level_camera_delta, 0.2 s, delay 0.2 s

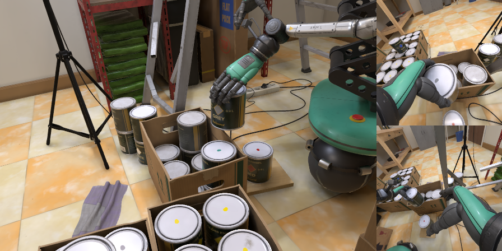R 226 249 1137, 4 65 -76, -100 8 2, 96, tips 15 -12 123, 21 106 124, 4 106 125, -13 107 122, -28 104 102. L 101 397 847, -20 94 28, 82 0 57, 96, tips 14 4 124, 20 -116 117, 4 -115 120, -13 -112 119, -28 -111 98. Camera 791, -4 52 86, 100 8 0

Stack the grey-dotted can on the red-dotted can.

R500499500500500500500 L586524531500500500494t502466501i499516505m503516502r500504501l500500500
